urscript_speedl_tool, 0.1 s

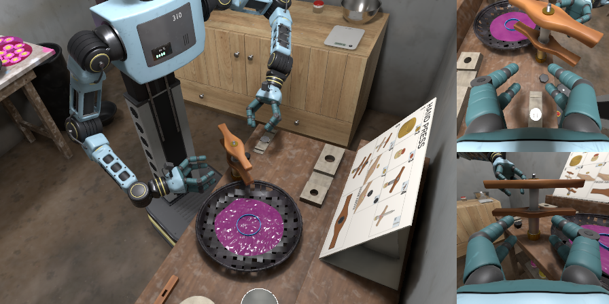R -139 858 746, 92 0 39, 39 0 -92, 56, tips 19 -36 131, 19 36 131, -19 36 131, -19 -36 131. L 43 808 891, -36 61 -71, -89 1 45, 44, tips 19 30 131, 19 -30 131, -19 -29 131, -19 30 131. Base. Camera 1745, -6 72 69, 100 8 0

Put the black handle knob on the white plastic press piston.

speedl(in_tool([0.000, 0.000, 0.000, 0.00, 0.00, 0.00]), a=5) # right
rq_move(127) # right
set_thumb([0.000, 0.000, 0.000]) # right
set_index([0.000, 0.000, 0.000]) # right
set_middle([0.000, 0.000, 0.000]) # right
set_ring([0.000, 0.000, 0.000]) # right
speedl(in_tool([-0.047, 0.056, 0.087, 0.10, 0.09, -0.09]), a=5) # left
rq_move(154) # left
set_thumb([0.000, 0.000, 0.000]) # left
set_index([0.000, 0.000, 0.000]) # left
set_middle([0.000, 0.000, 0.000]) # left
set_ring([0.000, 0.000, 0.000]) # left
set_base([0.000, 0.000, 0.00])
